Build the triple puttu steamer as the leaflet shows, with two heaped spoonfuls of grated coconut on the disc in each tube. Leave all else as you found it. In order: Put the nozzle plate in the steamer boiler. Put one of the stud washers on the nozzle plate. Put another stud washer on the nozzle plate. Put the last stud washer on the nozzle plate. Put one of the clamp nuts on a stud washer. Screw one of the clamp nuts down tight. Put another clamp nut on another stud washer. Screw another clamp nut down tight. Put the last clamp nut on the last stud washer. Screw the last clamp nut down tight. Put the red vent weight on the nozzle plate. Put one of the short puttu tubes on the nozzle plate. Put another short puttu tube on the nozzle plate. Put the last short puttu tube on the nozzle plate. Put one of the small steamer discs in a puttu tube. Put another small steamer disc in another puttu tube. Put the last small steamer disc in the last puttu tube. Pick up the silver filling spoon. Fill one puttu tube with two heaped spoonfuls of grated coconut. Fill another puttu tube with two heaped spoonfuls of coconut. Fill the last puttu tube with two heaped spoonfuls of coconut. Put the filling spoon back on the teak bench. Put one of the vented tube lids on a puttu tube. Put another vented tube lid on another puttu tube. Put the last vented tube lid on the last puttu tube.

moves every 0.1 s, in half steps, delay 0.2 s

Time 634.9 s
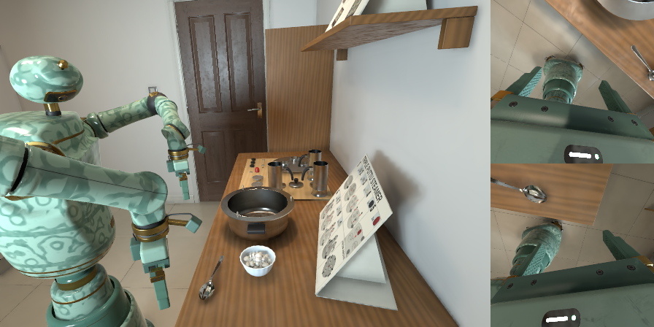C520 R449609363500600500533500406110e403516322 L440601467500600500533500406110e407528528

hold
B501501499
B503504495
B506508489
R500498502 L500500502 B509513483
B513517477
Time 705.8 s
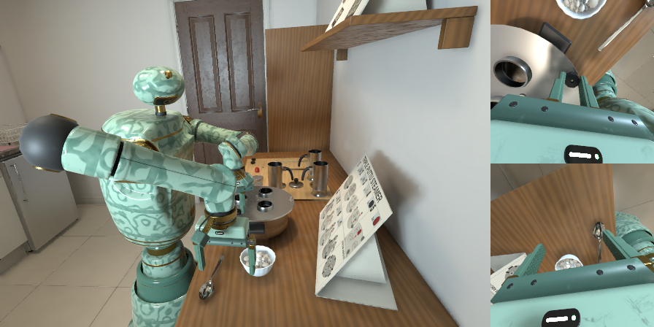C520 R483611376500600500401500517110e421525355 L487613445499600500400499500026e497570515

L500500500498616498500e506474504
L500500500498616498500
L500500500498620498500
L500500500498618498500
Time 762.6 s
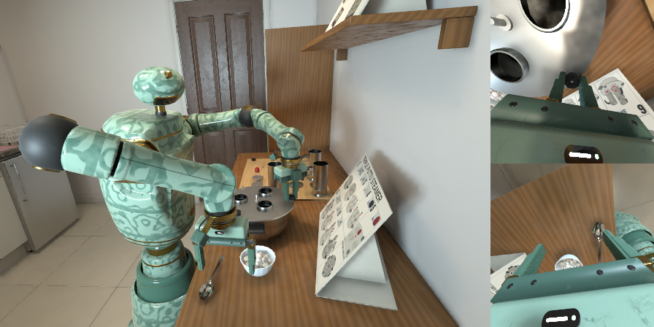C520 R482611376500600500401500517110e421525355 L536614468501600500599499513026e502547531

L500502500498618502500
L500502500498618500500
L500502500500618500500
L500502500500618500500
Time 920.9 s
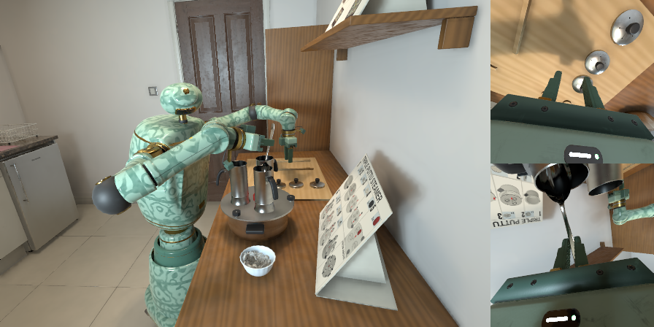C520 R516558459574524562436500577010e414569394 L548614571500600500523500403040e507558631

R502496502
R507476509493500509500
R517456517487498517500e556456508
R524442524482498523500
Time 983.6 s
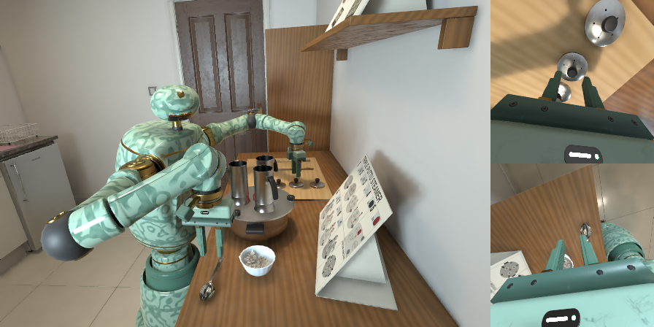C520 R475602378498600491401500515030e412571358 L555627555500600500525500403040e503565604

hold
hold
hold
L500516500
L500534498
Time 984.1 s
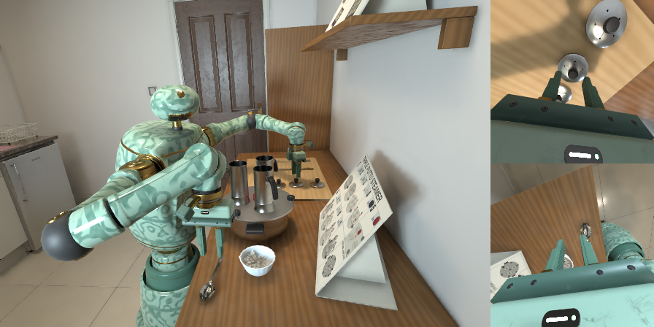C520 R475602378498600491401500515030e412571358 L555628555500600500525500403040e503565604

L500538498
L500528498
L500516500
L498508500
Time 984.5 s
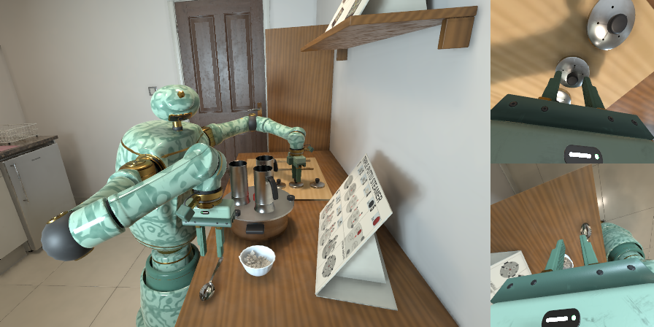C520 R475602378498600491401500515030e412571358 L555635554500600500525500403040e504568604

hold
L500500500
L500500500500500498460
hold
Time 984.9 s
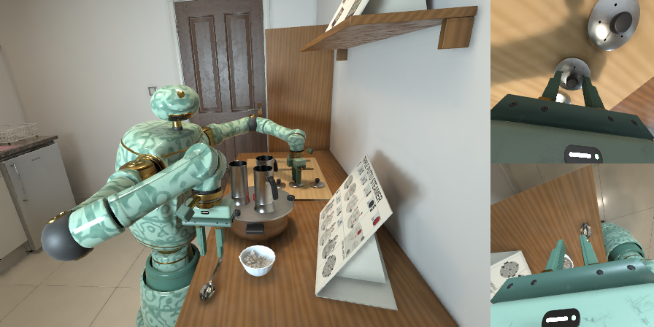C520 R475602378498600491401500515030e412571358 L555636554500600500525500403040e504569604

L498498502500500500500
hold
L500498500
hold
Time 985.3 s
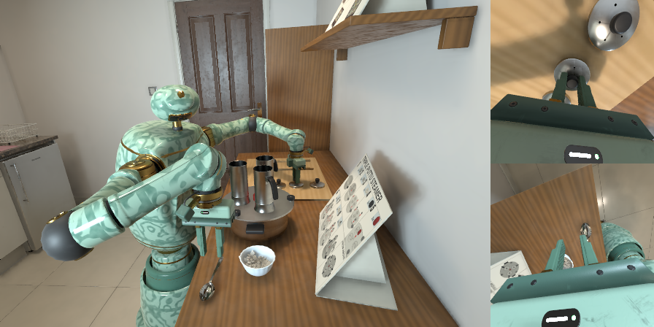C520 R475602378498600491401500515030e412571358 L555636554500600500525500403020e504569604

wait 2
L498478502
L500456502
L500444500
L500442498
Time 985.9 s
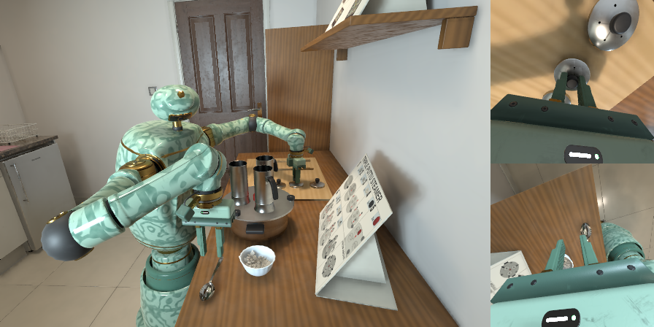C520 R475602378498600491401500515030e413571358 L555633554500600500525500403020e504567604

L499426492
L493406485
L488386471
L483380457
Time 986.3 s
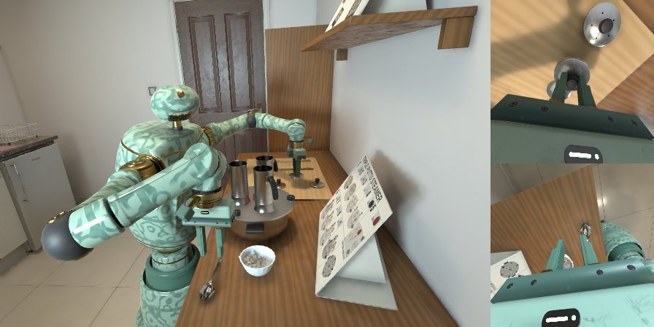C520 R475602378498600491401500515030e413571358 L555619553500600500525500403020e503561603

L475382440
L468392425
L461406411
L458418400
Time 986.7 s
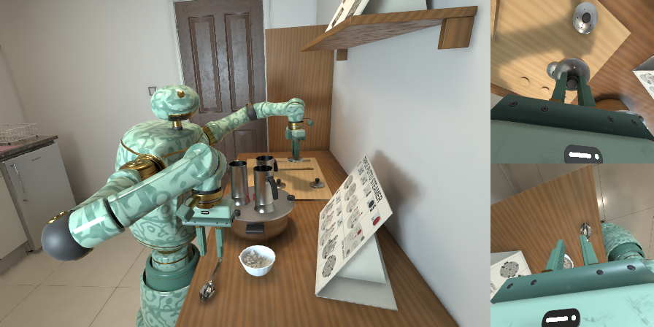C520 R475602378498600491401500515030e413571358 L551594543500600500525500403020e505548596

L454432392
L451442388
L449450382
L447458379
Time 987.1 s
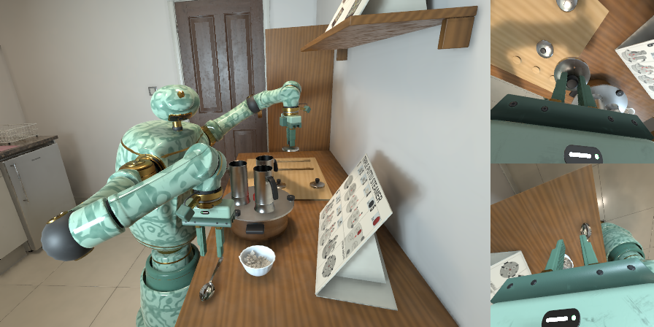C520 R475602378498600491401500515030e413571358 L542577521500600500525500403020e509538580

L448466377
L447472379
L448478377
L446482375
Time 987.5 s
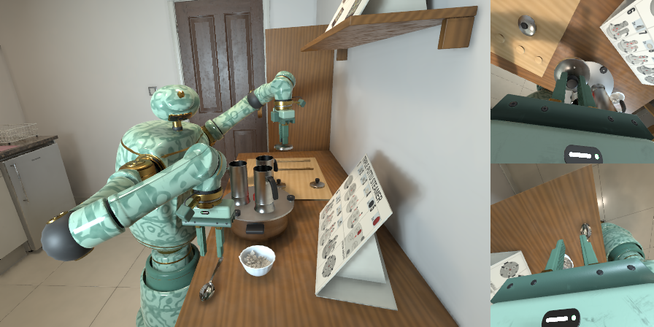C520 R475602378498600491401500515030e413571358 L530568492500600500525500403020e510532558

L448490375
L451496384
L463500413
L476504444
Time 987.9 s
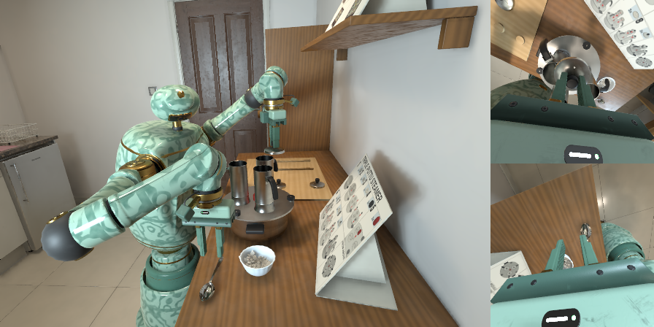C520 R475602378498600491401500515030e413571358 L519565466500600501525501403020e506529534

L490504473
L495502488
L498500494
hold
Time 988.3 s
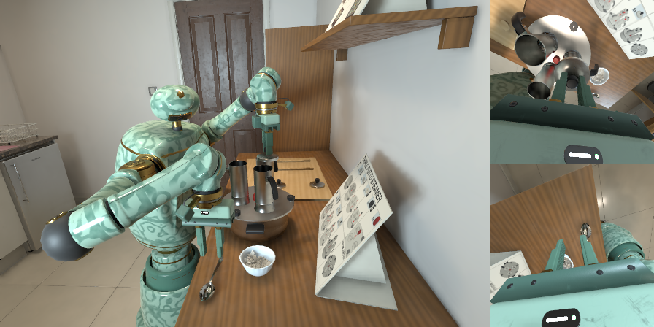C520 R475602378498600491401500515030e413571358 L515566458500600500525500403020e504530526

hold
hold
hold
L486510499
L476524498
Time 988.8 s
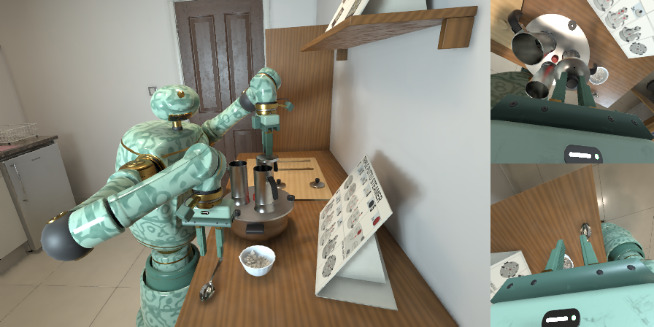C520 R475602378498600491401500515030e412571358 L515566457500600500525500403020e504530526

L478528498
L486526499
L494526500
L498522500
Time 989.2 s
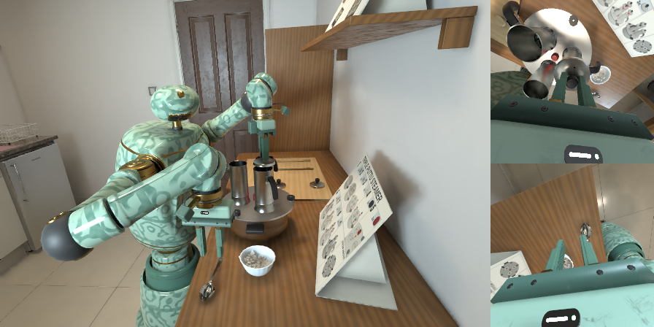C520 R475602378498600491401500515030e412571358 L512571457501600500525500403020e506532527

L498514500
hold
hold
hold
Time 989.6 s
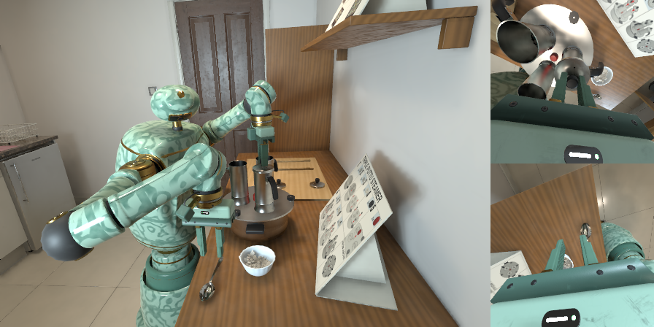C520 R475602378498600491401500515030e412571358 L511575456500600500525500403020e507534527

L500498502500500500514
hold
hold
L498500500
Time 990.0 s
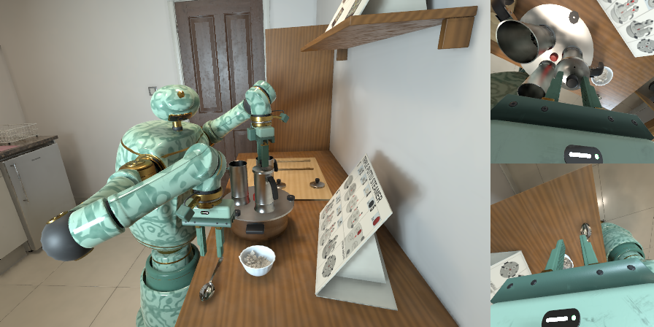C520 R475602378498600491401500515030e412571358 L511575456500600500525500403034e507534527

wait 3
L500476502
L502452506
L516444525500498500500
L538452551500494500506
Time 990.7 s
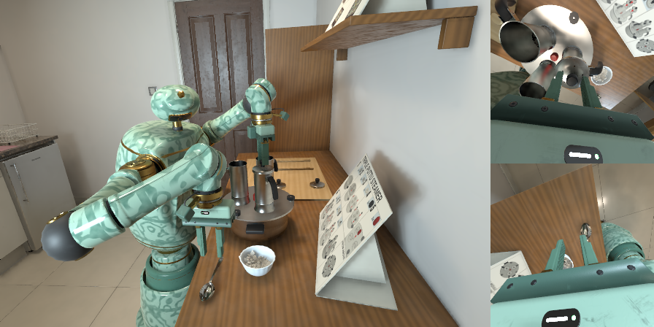C520 R475602378498600491401500515030e413571358 L512570457500600500525500403034e505532527

L558476579500492500500
L570502598500490500500e529508587
L576524604500490500500e533520593
L576536602502490500500e529530591
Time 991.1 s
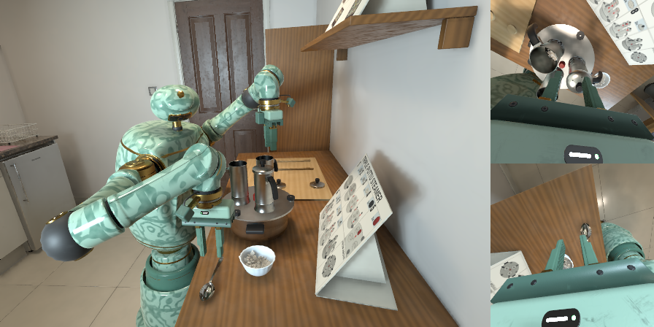C520 R475602378499600491401500515030e412571358 L522565472500600499530499405040e508529540

L572542600502490500500e521530586
L570548598502490500500e516532581
L571550596500492500500
L571554596500490500500
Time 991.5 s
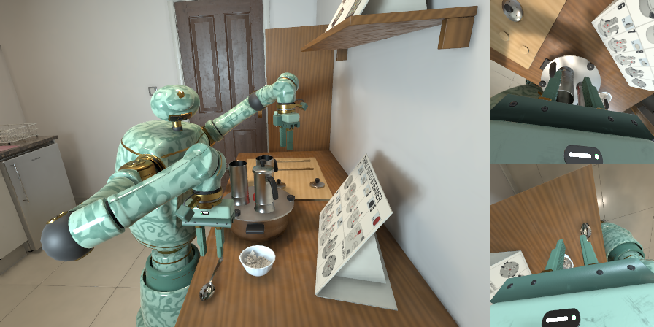C520 R475602378498600491401500515030e412571358 L538574493500600500537500407040e513536559

L567556594502490498500
L567560594502490498500
L565562589500490500500
L565566589500490500500
